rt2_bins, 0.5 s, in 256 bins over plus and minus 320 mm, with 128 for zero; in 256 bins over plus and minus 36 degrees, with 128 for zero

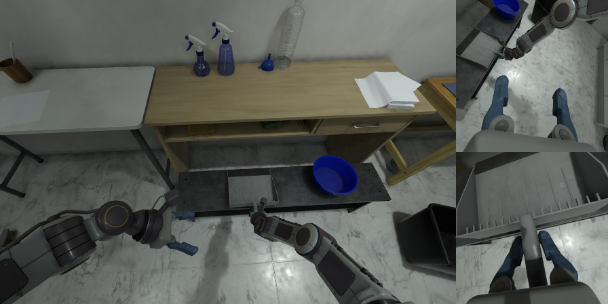R 429 -229 386, 59 -15 -79, -25 -97 0, 21. L 336 38 828, -22 -69 -69, -97 10 21, 72. Base. Camera 226 -22 1322, 51 -17 -84, -32 -95 0

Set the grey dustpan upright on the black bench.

0 128 128 126 128 128 128 255 128 128 128 128 128 128 0 128 128 128
